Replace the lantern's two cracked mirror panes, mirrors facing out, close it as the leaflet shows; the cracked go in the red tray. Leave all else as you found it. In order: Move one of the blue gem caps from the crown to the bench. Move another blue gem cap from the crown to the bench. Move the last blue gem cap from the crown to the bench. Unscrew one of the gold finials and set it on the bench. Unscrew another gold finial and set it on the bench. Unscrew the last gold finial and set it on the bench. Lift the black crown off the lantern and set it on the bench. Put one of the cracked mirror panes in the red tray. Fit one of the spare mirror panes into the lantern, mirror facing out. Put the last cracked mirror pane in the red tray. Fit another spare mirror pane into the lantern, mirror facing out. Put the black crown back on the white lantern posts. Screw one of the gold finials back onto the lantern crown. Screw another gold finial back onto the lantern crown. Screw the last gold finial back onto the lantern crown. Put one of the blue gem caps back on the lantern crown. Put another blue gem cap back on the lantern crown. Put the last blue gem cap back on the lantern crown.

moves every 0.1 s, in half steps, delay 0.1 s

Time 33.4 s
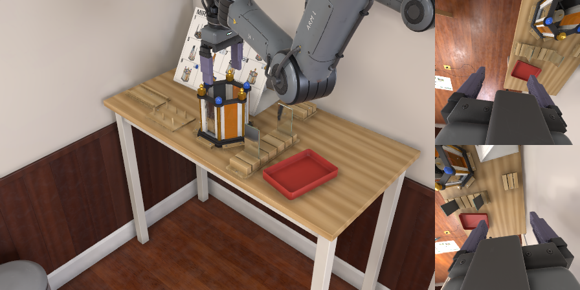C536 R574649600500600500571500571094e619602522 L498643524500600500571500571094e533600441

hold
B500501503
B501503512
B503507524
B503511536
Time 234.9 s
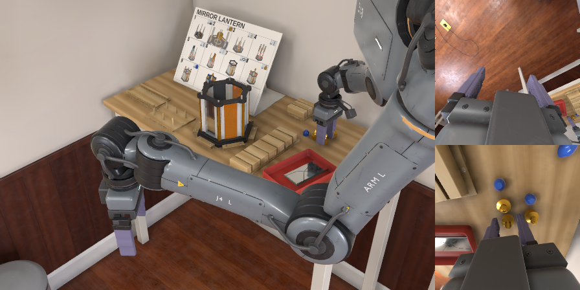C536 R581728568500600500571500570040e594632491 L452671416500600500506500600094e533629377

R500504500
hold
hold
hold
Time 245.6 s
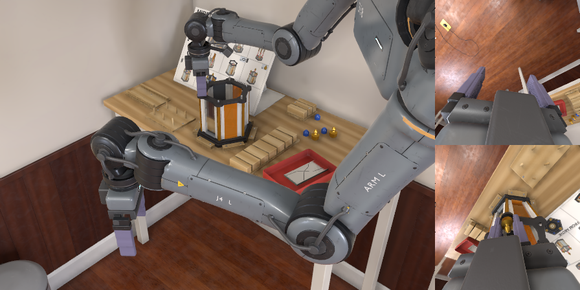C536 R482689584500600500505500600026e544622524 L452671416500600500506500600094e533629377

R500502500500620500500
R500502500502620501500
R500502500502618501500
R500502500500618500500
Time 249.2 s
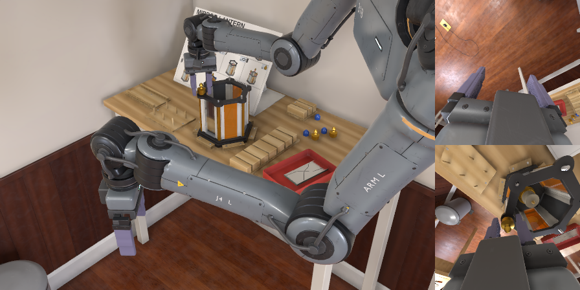C536 R482689583500600501597500525037e543625516 L452671416500600500506500600094e533629377

R499500502500386500500
R499500502498386499500
R500500500498384499500e501488526
R498498499499384502500
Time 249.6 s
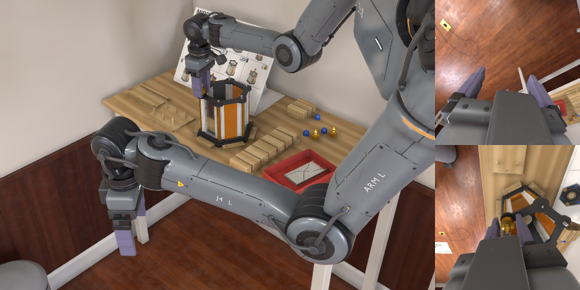C536 R482689583501600500542499591037e544624519 L452671416500600500506500600094e533629377

R500498500499384502500
R500500500498392499463
R500500500498434499500
hold
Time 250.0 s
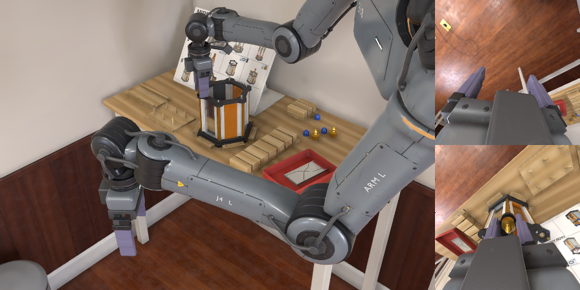C536 R482689584500600500462500592037e545621526 L452671416500600500506500600094e533629377

R501502498500498500500
hold
hold
hold
hold
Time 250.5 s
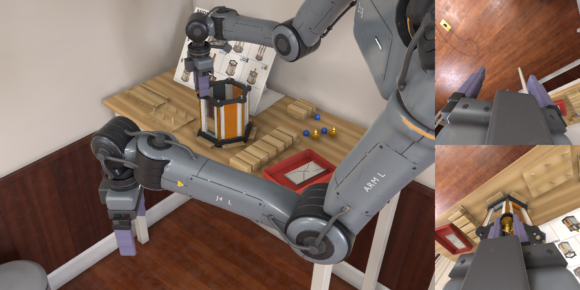C536 R482689584500600500458500591025e544620527 L452671416500600500506500600094e533629377

R500500500500550500500
R500500500500600500500
R500500500500616500500
R500500500500618500500
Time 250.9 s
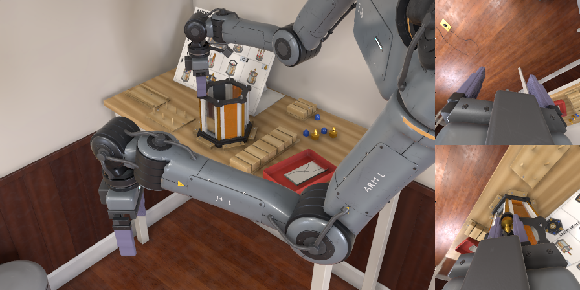C536 R482689583500600500505500600025e544622524 L452671416500600500506500600094e533629377

R500500500502618501500
R500500500502618501500
R500500500500618500500
R500500500500618500500
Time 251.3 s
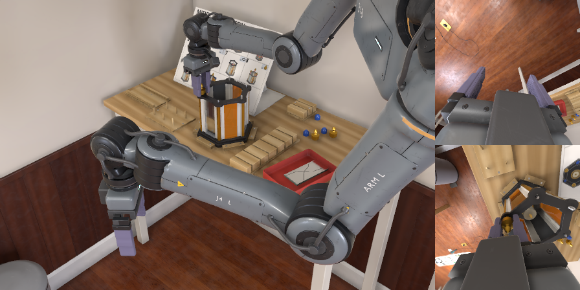C536 R482689583500600500581500558025e544625518 L452671416500600500506500600094e533629377

R500500500500616500500
R500500500500616500500
R500500500500616500500
R502500501500616500500
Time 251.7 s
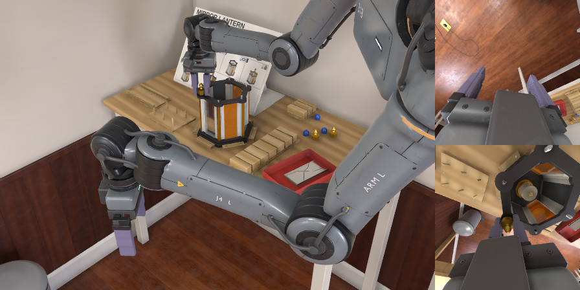C536 R482689583500600500596500472025e542625516 L452671416500600500506500600094e533629377

R502500501500616500500
R502500501500616500500
R502500501500616500500e477488500
R502500501500616500500
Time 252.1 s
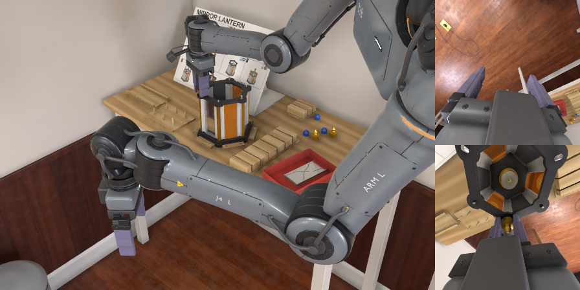C536 R482689583500600500539500408025e537623516 L452671416500600500506500600094e533629377

R502500501500616500500
R502500501500616500500
R502500501500616500500
R502500501500608500512
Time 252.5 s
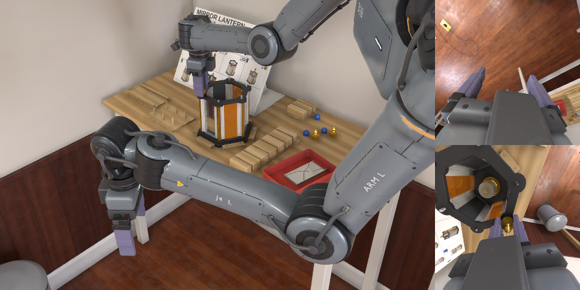C536 R482689584500600500452500412025e529618516 L452671416500600500506500600094e533629377

R503500499500566500500
R503500499500522500500
hold
hold
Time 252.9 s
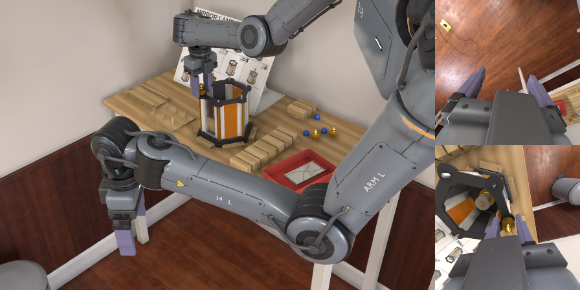C536 R483689583500600500421500439037e523614516 L452671416500600500506500600094e533629377

R497500501
R499500502500490500500
R499500502500450500500e523518500
R500500500500406500500
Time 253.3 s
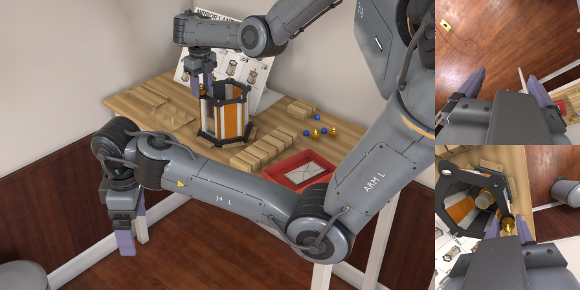C536 R482689584500600500426500433037e523614516 L452671416500600500506500600094e533629377

R503502499500386500500
R500500500500384500500
R498500499500384500500
R498500499500384500500
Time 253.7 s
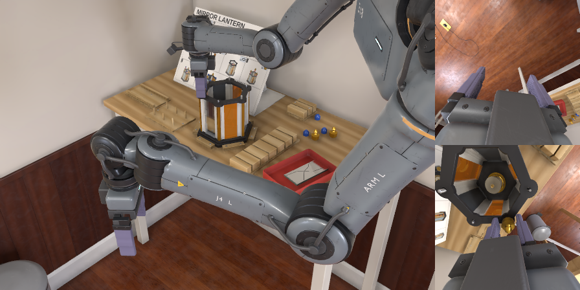C536 R482689584501600500502500400037e532620516 L452671416500600500506500600094e533629377

R501500498499384502500
R500500500499384502500
R500500500500384500500
R500500500500386500500
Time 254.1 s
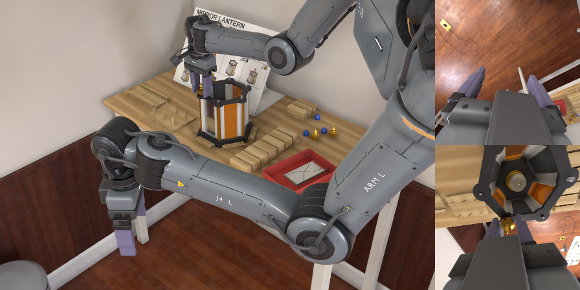C536 R482689583500600500580500440037e539624516 L452671416500600500506500600094e533629377

R502500501498386499500
R500500500498384499500
R499500502499384502500
R500500500499384502500
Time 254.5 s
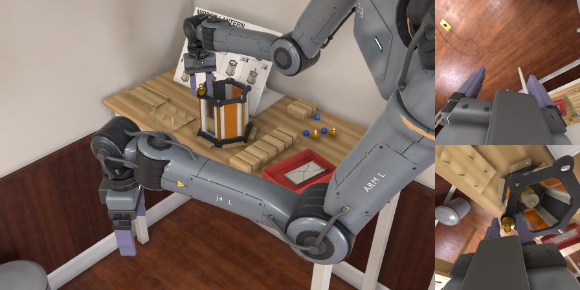C536 R482689583501600500597499525037e543625517 L452671416500600500506500600094e533629377

R500500500500384500500
R500500500500386500500
R500500500498386499500e503488527
R500500500498384499500
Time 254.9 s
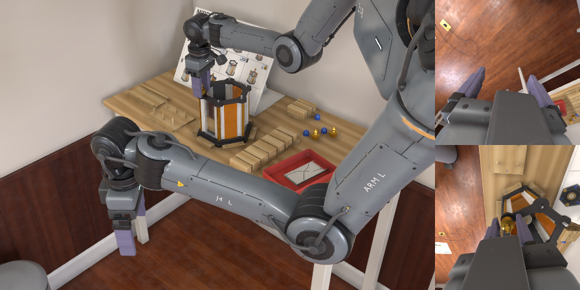C536 R482689583500600501542499591037e544624519 L452671416500600500506500600094e533629377

R499498502500384500500
R498500499500394500463
R499500497497434501500
R500500500
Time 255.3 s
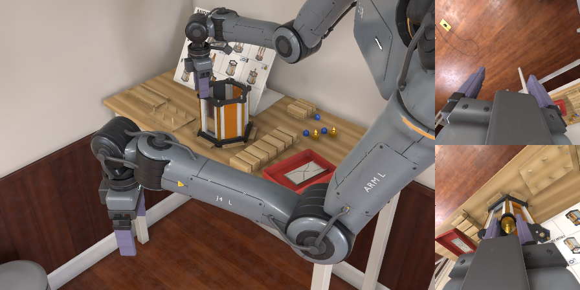C536 R482689583500600501462499593037e545621526 L452671416500600500506500600094e533629377

R500500500500498500500
hold
hold
R502500501500510500500
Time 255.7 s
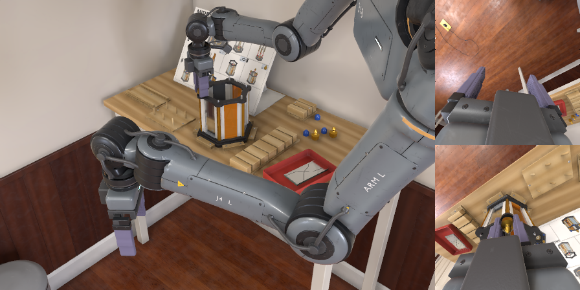C536 R482689583500600500458500591026e545620527 L452671416500600500506500600094e533629377

R500500500500550500500
R500500500500594500500
R500500500500614500500
R500500500500618500500
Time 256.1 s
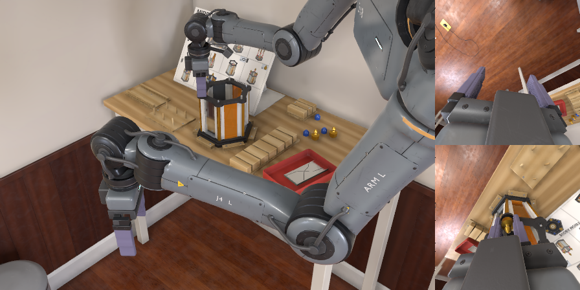C536 R482689583500600500505500600026e545622524 L452671416500600500506500600094e533629377

R500500500500618500500
R500500500500618500500
R502500501500618500500
R502500501500618500500
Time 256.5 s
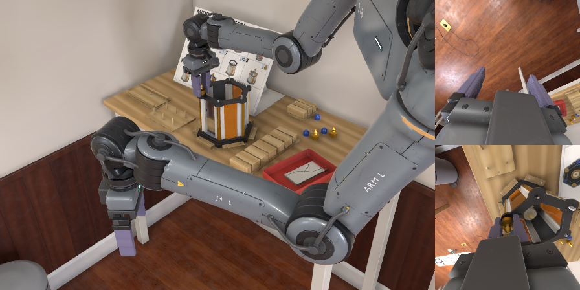C536 R482689583500600500581500558026e544624518 L452671416500600500506500600094e533629377

R500500500500616500500
R500500500500616500500
R502500501500616500500
R502500501500616500500
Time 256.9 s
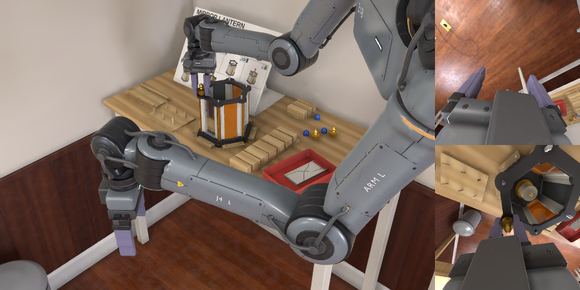C536 R482689583500600500596500472026e541625516 L452671416500600500506500600094e533629377

R502500501500616500500
R502500501502616501500
R502500501502614501500
R502500501500616500500e472486501
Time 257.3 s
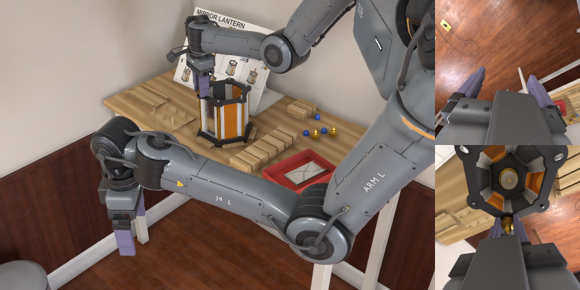C536 R482689583500600500538500408026e537623516 L452671416500600500506500600094e533629377

R502500501500616500500
R502500501500616500500
R502500501500616500500
R502500501500608500511
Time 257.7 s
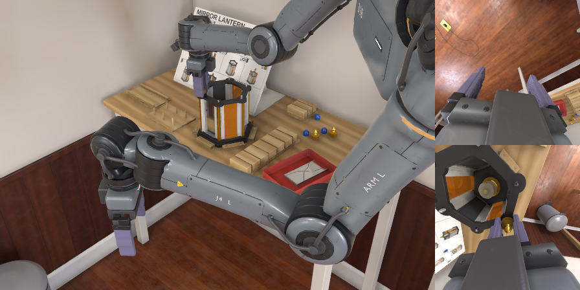C536 R482689583500600500452500412026e529618516 L452671416500600500506500600094e533629377

R502500501500566500500
R502500501500522500500
hold
hold
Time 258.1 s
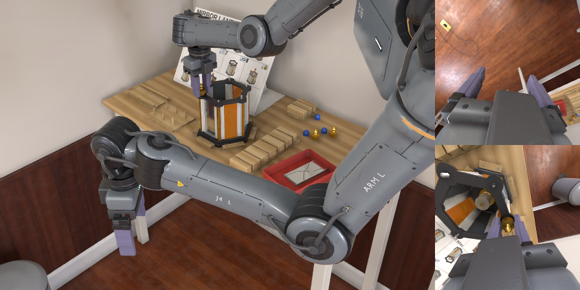C536 R482689583500600500421500439036e523614516 L452671416500600500506500600094e533629377

hold
hold
hold
R500500500500450500500e524518498
R500500500500400500500
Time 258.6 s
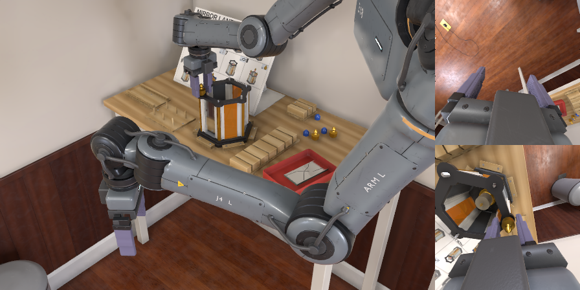C536 R482689584500600500424500435037e523614516 L452671416500600500506500600094e533629377

R503502499500384500500
R498500499500382500500
R498500499500382500500
R500500500500384500500
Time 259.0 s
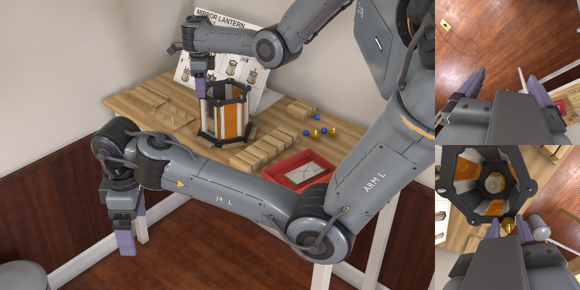C536 R482689584501600500503500400037e532620516 L452671416500600500506500600094e533629377

R500500500499384502500
R500500500497384501500
R501502498500386500500
R500500500500386500500
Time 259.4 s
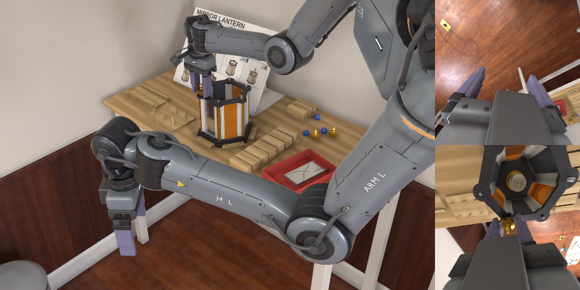C536 R482689584500600500580500440037e539623516 L452671416500600500506500600094e533629377

R500500500498384499500
R499498502499384502500
R500500500499386502500
R501502498500386500500
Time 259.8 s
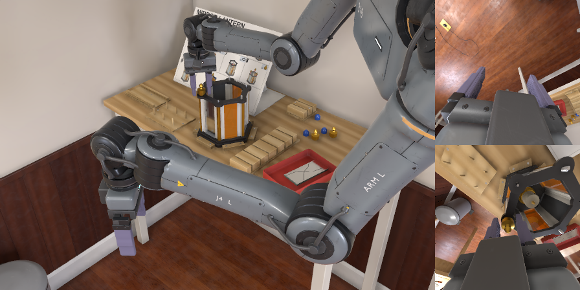C536 R482689584500600500597500525037e543625516 L452671416500600500506500600094e533629377

R500500500500384500500
R499500502498384499500
R499500502498384499500e502488529
R500500500500384500500
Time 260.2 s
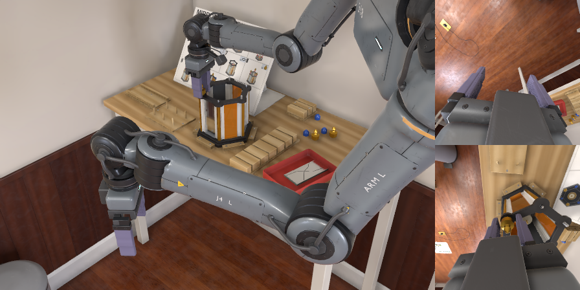C536 R482690583501600500541500591037e544624519 L452671416500600500506500600094e533629377

R500498500500386500500
R501500498498394499463
R500500500497434501500
R500500500497478501500
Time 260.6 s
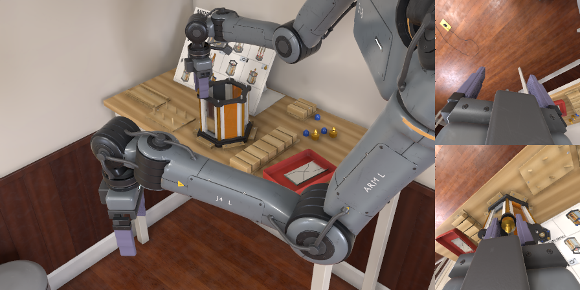C536 R482689584500600501462500593037e545621526 L452671416500600500506500600094e533629377

hold
hold
R500500500
R500500500500508500500
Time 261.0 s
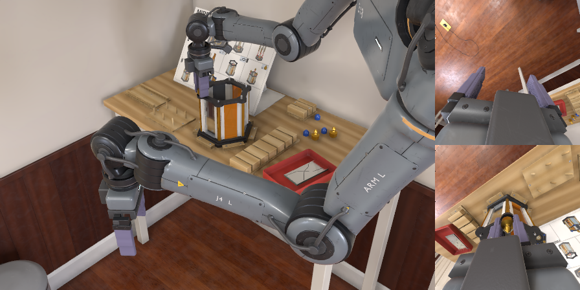C536 R482689583500600500459500591026e544620527 L452671416500600500506500600094e533629377

R500500500500550500500
R500500500500594500500
R500500500500614500500
R500500500500618500500
